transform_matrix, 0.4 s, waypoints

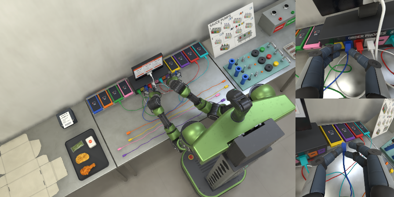R 635 8 921, 63 -61 -49, -47 -79 39, 8, tips 0 -14 146, 12 17 146, -12 6 142. L 660 243 842, 85 14 -51, -2 -95 -30, 19, tips 0 18 145, 12 -16 146, -12 -19 148. Base. Camera -234 523 2608, 42 -12 -90, -47 -88 -10
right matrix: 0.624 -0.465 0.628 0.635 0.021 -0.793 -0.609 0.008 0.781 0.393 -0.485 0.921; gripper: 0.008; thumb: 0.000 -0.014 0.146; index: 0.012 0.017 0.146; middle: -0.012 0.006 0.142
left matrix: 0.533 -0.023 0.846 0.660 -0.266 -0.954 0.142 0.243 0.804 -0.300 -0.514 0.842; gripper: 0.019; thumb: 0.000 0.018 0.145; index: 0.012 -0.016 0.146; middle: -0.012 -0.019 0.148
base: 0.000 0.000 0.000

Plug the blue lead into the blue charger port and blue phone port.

right matrix: 0.624 -0.467 0.627 0.623 0.021 -0.792 -0.610 0.016 0.781 0.394 -0.484 0.919; gripper: 0.000; thumb: 0.000 0.000 0.141; middle: -0.012 -0.020 0.123
left matrix: 0.581 0.211 0.786 0.604 -0.124 -0.931 0.342 0.307 0.804 -0.296 -0.515 0.892; gripper: 0.017; thumb: 0.000 0.018 0.146; middle: -0.012 -0.017 0.147
base: 0.000 0.000 0.001
